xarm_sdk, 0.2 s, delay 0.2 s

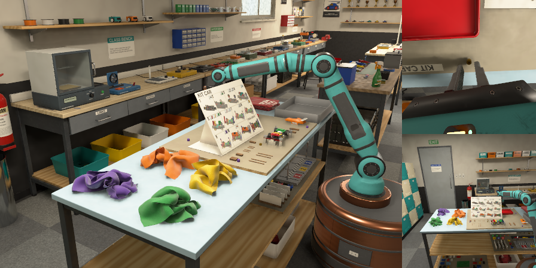R 828 -341 55, 0 0 -100, 48 87 0, 26. Base. Camera 1181 1577 618, -12 -93 -33, -99 13 0
arm.set_servo_cartesian([827.7, -340.6, 55.0, 179.9, 0.0, 151.0])
arm.set_gripper_position(198)
base.move(0.0, 0.0, 0.0)

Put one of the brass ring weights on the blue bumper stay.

arm.set_servo_cartesian([827.4, -339.3, 35.3, 179.9, -0.1, 151.0])
